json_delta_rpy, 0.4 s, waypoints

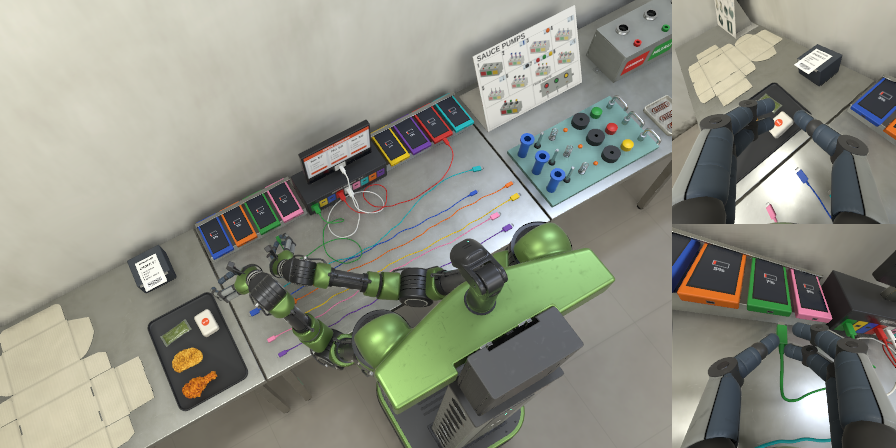R 630 302 856, 84 -24 -49, -3 -92 39, 9, tips 0 -14 146, 12 18 146, -12 6 142. L 524 523 1005, 43 74 -52, 73 -63 -28, 20, tips 0 20 145, 12 -18 147, -12 -17 146. Base. Camera -227 362 2608, 42 -13 -90, -48 -87 -10

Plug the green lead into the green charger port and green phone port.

{"right": {"position": {"x": 0.4, "y": 4.8, "z": -2.1}, "rotation": {"roll": -0.1, "pitch": 0.0, "yaw": 0.0}, "grip": 0.00, "thumb": {"thumb_x": 0.0, "thumb_y": 13.5, "thumb_z": -5.0}, "index": {"index_x": 0.0, "index_y": -0.3, "index_z": 0.0}, "middle": {"middle_x": 0.0, "middle_y": -25.5, "middle_z": -17.9}}, "left": {"position": {"x": 0.4, "y": 5.5, "z": -3.5}, "rotation": {"roll": -0.3, "pitch": 0.1, "yaw": 0.1}, "thumb": {"thumb_x": 0.0, "thumb_y": 0.5, "thumb_z": 0.5}, "index": {"index_x": 0.0, "index_y": 0.1, "index_z": 0.0}, "middle": {"middle_x": 0.0, "middle_y": -0.1, "middle_z": 0.0}}, "base": {"forward": 0.0, "left": 0.5, "turn_left": 0.0}}
